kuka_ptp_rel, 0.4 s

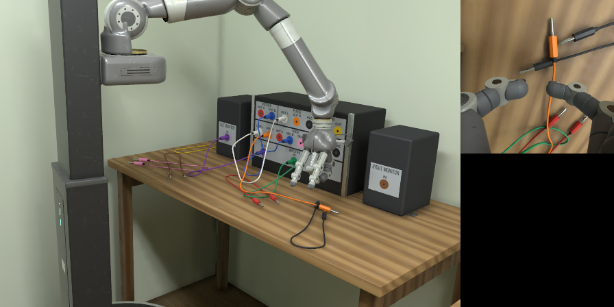R joints 11 73 -24 79 19 39 101, 597 -306 82, -5 -12 -99, -90 -43 9, 22, tips 0 -24 158, 30 125 157, 0 21 160, -30 125 157. Torso joints 988. Camera -419 -1528 599, 47 84 -27, 88 -48 3

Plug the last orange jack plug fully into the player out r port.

PTP_REL {A1 0.00, A2 0.49, A3 0.02, A4 -0.54, A5 0.00, A6 0.07, A7 0.17}
GRIP(22.4)
